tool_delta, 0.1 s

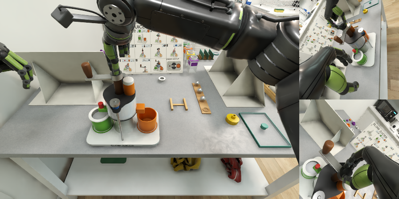R -106 229 402, -3 100 3, -35 -4 94, 15, tips 15 30 124, 23 59 125, 6 61 125, -10 43 56, -22 42 51. L -335 211 283, 1 100 0, -82 0 -57, 51, tips 15 -13 124, 24 -79 125, 6 -80 125, -10 -40 66, -21 -39 59. Base. Head 0 41. Camera 1338, 0 66 75, 100 0 0

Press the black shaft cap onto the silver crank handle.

R499501498500500500487t500502500i500500500m500499500r500500500l500500500 L500500500500500500501t500500500i500499500m500500500r500500499l500499499 E500500
